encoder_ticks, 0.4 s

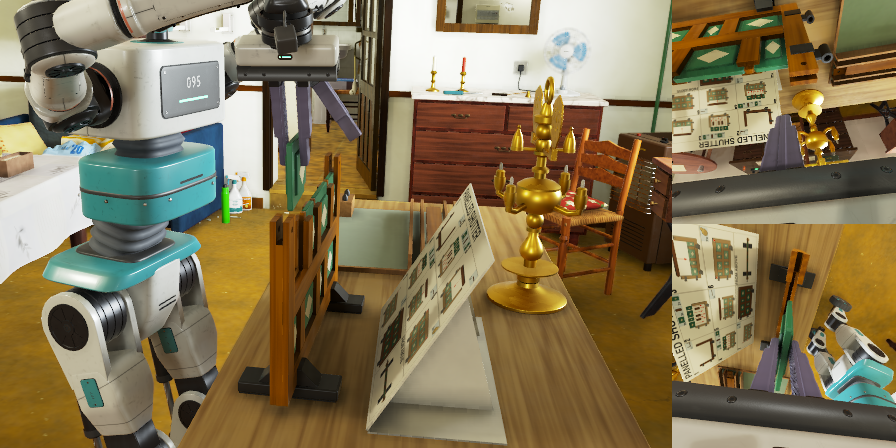R joints 121 48 -103 70 -57 103 100, 500 -291 349, -6 28 -96, -96 -29 -3, 17. L joints 128 11 -99 105 -90 88 -75, 473 13 335, 59 12 -80, -23 97 -3, 0. Torso joints 386. Base. Camera 914 -1184 546, -35 89 -29, 93 37 3
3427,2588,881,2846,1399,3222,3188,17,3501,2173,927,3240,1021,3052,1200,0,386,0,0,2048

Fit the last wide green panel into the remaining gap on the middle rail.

3403,2586,871,2796,1390,3227,3172,1,3502,2196,934,3220,1095,3102,1338,0,386,0,0,2048
